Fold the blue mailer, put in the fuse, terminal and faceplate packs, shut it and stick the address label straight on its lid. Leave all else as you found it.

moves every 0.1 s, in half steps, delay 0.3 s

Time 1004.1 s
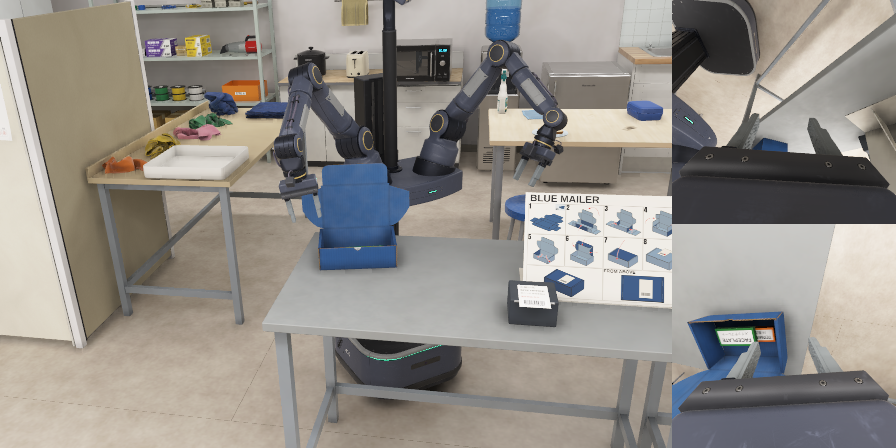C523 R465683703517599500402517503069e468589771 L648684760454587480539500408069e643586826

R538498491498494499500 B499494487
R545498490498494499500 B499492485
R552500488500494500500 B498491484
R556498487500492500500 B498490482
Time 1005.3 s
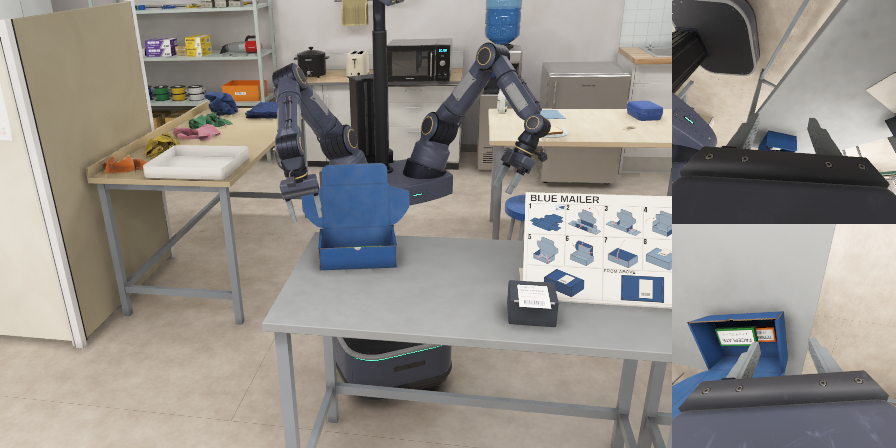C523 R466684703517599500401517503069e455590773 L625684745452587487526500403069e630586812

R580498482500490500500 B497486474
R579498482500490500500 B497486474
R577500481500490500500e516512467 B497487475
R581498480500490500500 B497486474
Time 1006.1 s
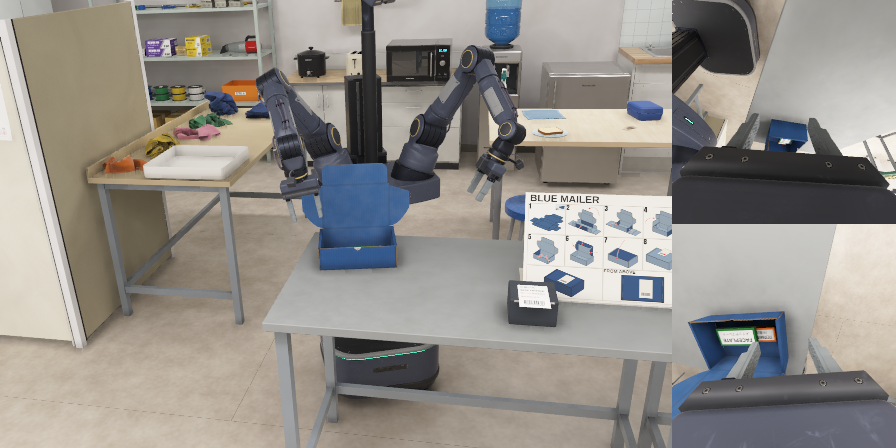C523 R466684703517599500402517503069e442593773 L600684734450587494512500401069e614586798

R566498482500492500500 B498488478
R561500485500492500500 B498489480
R558500488500492500500 B498490481
R553498489498494499500 B498491483
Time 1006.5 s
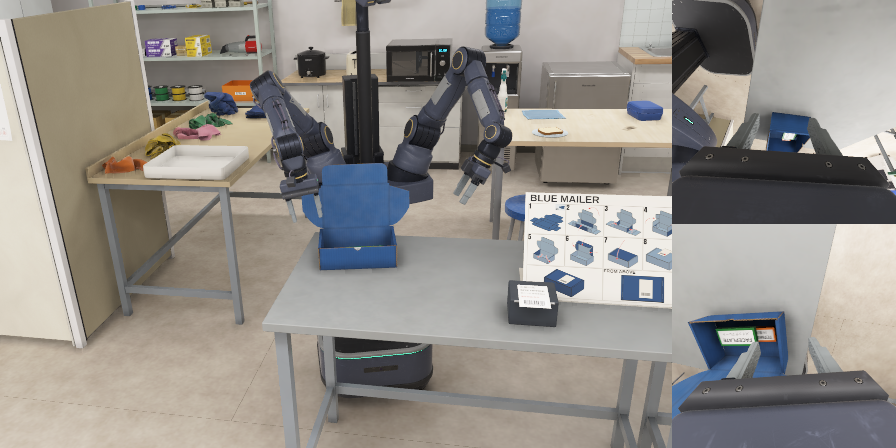C523 R466683703517599500402517503069e437595773 L586684729450587498505500400069e605586793

R552498488498494499500 B498491484
R543498490500494500500 B498492485
R538498492500494500500 B499493487
R531498493 B499494489
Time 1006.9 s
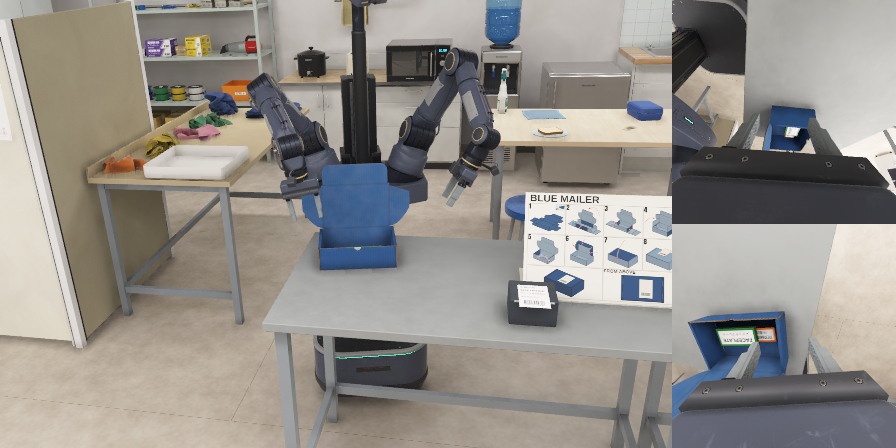C523 R467684703517599499402517503069e434597773 L576684726450587500499500400069e598586789

R527498493500496500500 B499495491
R520500496 B499497493
R513498498 B500498495
R506498500
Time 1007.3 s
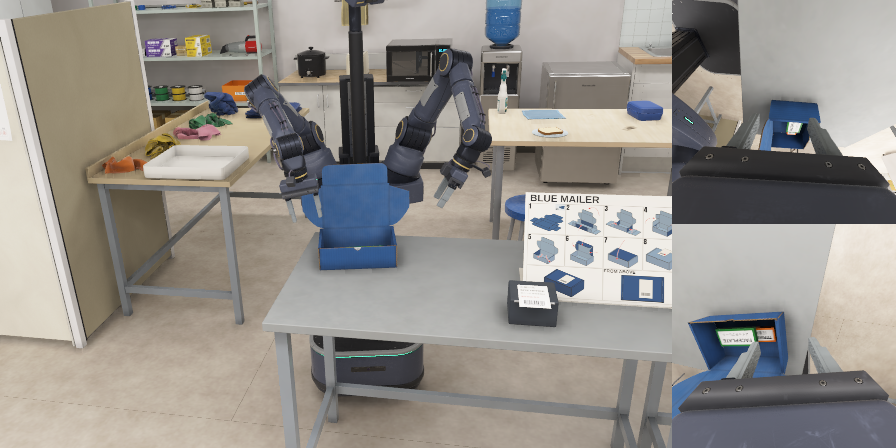C523 R466684703517599499402517503069e432598773 L569684724450587502496500400069e593586786

R504498501
hold
hold
hold
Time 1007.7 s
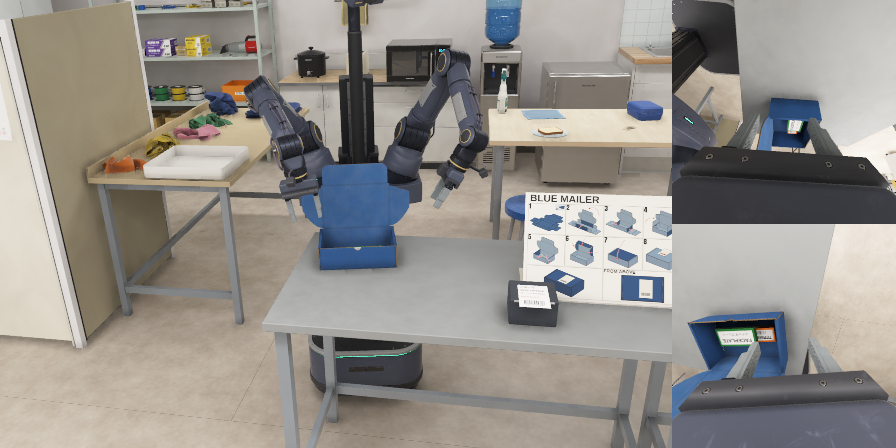C523 R466684703517599500402517504069e432599773 L567684724450587503495500400069e591586785

R484498520511528499500
R468498538520556497500
R459498546524570497500
R460500549526570497500
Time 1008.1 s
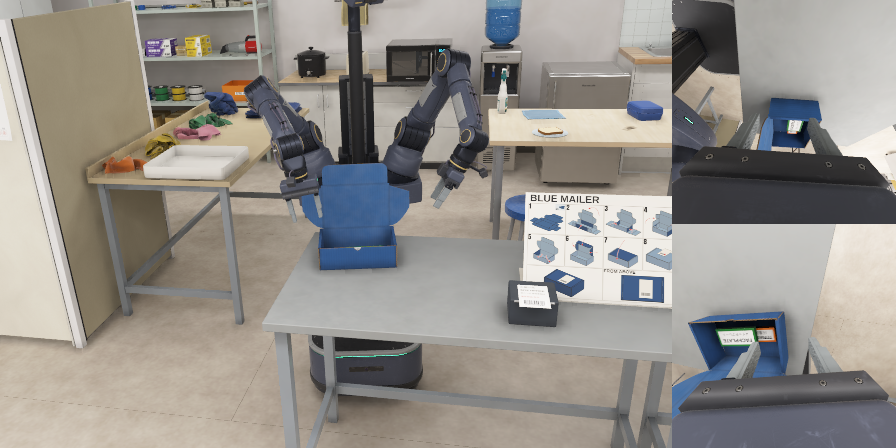C523 R466684703517599500402517504069e432599773 L567684724450587503495500400069e591586785

R459500546526570497500
R459500546526570495500
R462498545524570488500
R464498544520570483500
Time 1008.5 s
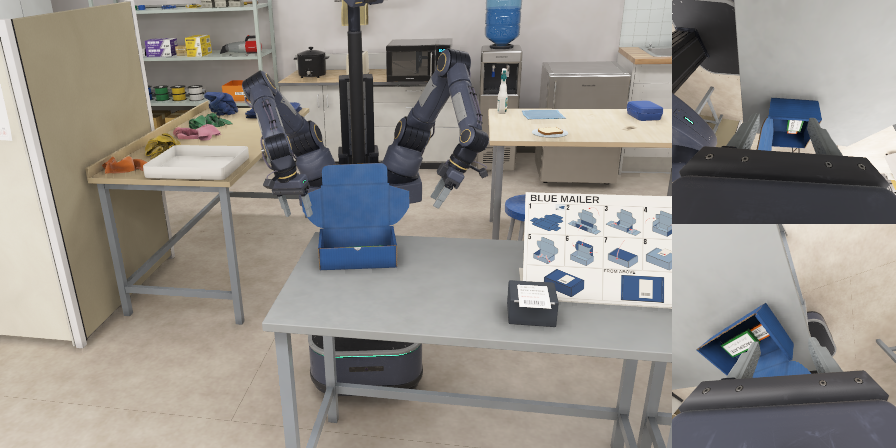C523 R458684712521597508416514553069e430596777 L567684724450587503495500400069e591586785

R464500544516572480500
R464498544515570479500
R464498544517570478500
R465498540516564480500
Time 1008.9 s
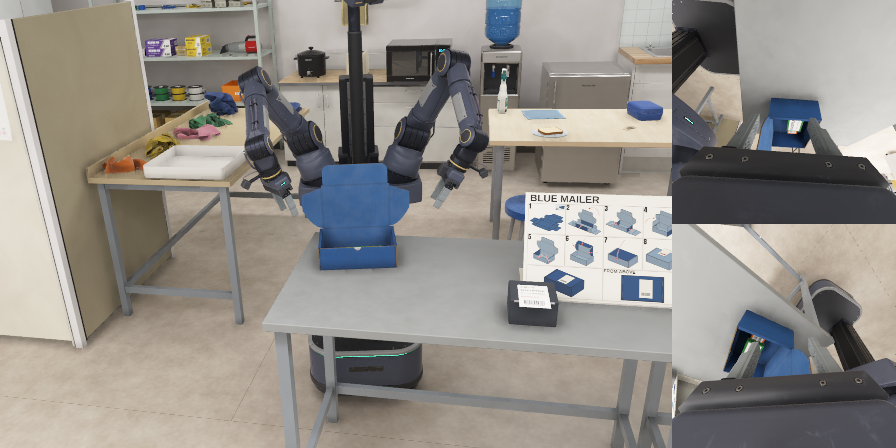C523 R450684721534594510454508588069e426593783 L567684724450587503495500400069e591586785

R474500532510542488500
R483500522504518495500
hold
hold
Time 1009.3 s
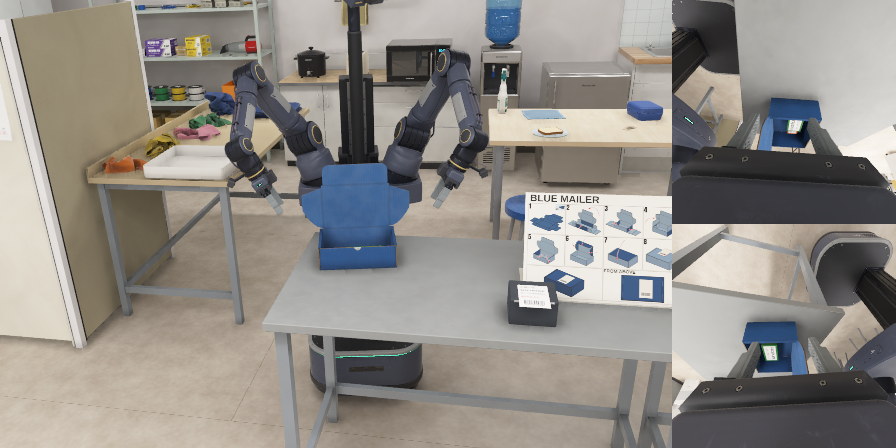C523 R443684729549587500500500600069e421589793 L567684724450587503495500400069e591586785

R501498502
hold
hold
hold
R511494514499500504471 L490494518499500498470
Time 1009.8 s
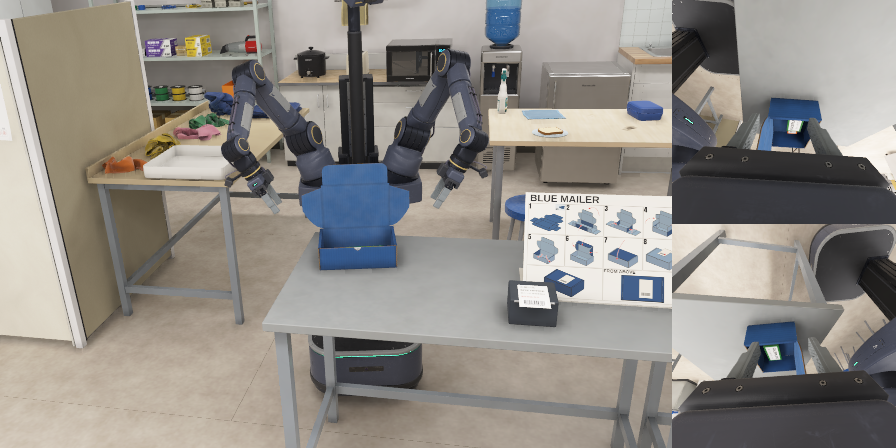C523 R442684730550586498503500600069e421589796 L567684724450587503495500400069e591586785

R520490525498500508500 L482490532498498493500
R528486533495500509500 L477486543496498493500
R528486533496500507500 L479486542496498493500
R528486531498500508500 L478486539496498493500
R531488530498500508500 L472488538497498491500
